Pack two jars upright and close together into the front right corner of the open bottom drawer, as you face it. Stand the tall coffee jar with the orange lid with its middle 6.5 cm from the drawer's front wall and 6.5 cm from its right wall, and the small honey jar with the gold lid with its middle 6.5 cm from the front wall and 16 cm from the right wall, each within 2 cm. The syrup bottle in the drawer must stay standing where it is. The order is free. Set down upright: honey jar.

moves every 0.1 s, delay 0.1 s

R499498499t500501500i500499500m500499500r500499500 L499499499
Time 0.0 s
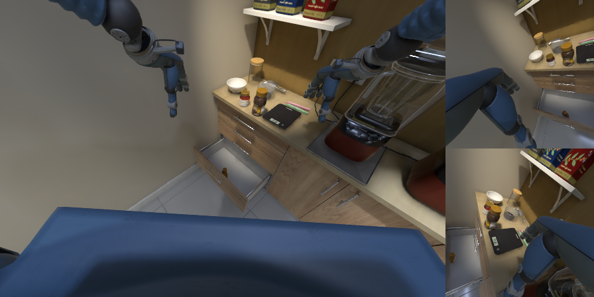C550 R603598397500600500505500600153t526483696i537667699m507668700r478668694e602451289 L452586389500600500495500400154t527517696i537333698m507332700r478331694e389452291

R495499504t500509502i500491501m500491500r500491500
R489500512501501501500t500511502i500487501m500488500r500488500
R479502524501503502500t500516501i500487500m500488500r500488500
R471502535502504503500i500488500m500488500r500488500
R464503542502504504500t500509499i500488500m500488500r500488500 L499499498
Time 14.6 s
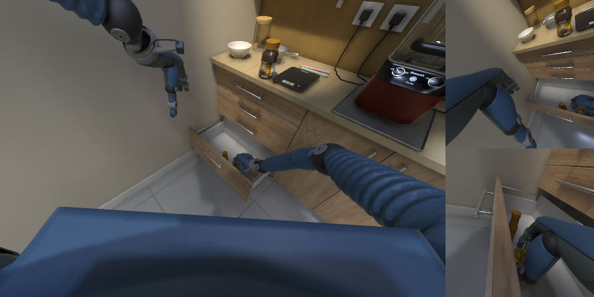C550 R527750404475597501476493597068t526528698i537622700m507621700r478622694e588599321 L452586389500600500495500400154t527517696i537333698m507332700r478331694e389452291

R499484499
R499473499
R499463500
R499457499
R500454499
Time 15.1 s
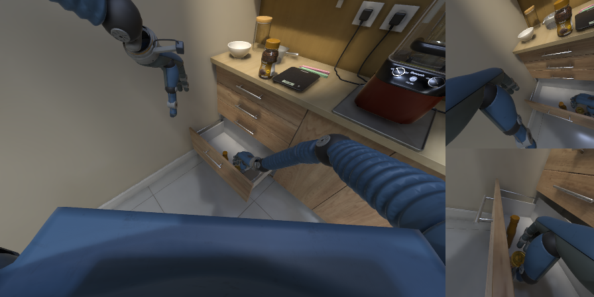C550 R527741405475597503477491597067t526528698i537622700m507621700r478622694e590586328 L452586389500600500495500400154t527517696i537333698m507332700r478331694e389452291

R501450499
R501444500
R502437501e513443513
R502433502e514440510
R503431502e511439508
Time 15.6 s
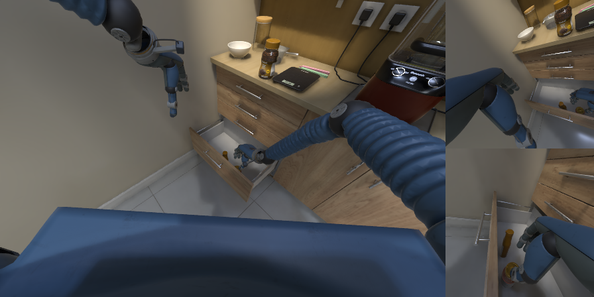C550 R528718405475597503477491597067t526528698i537622700m507621700r478622694e594560336 L452586389500600500495500400154t527517696i537333698m507332700r478331694e389452291

R502431502
R500431502497500500500t500492500i500508500m500508500r500508500
R499431503495503500500t500487500i500513500m500513500r500513500
R497431504494506500500
R497431504493507499500
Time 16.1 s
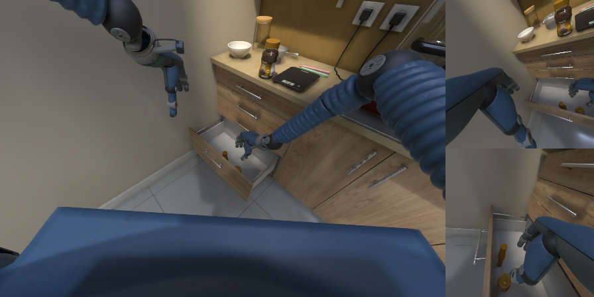C550 R528688406475597502480493598086t526519698i537632700m507631700r478632694e593529337 L452586389500600500495500400154t527517696i537333698m507332700r478331694e389452291

R496431504494508499500
R495430505494508498500
R495430505494508498500
R495430505493508498500
R496430504493508498500
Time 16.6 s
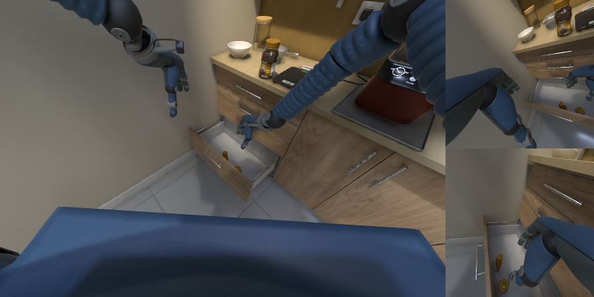C550 R527659408476597497493501600092t526516698i537634700m507634700r478635694e579498331 L452586389500600499495499400154t527517696i537333698m507332700r478331694e389452291

R495430504494508498500
R496430504495508498500
R496430505495508499500
R496430505495508499500 L501498499
R497431504495507499500
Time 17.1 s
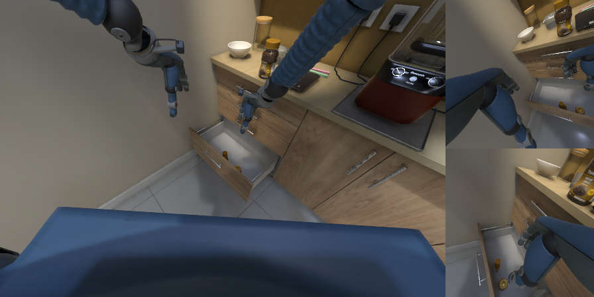C550 R525629409477597492506510599093t526516698i537634700m507634700r478635694e561474317 L452586389500600499495499400154t527517696i537333698m507332700r478331694e389452291

R497430502496505498500
R498430501
R499430500
R500430499
R500430499
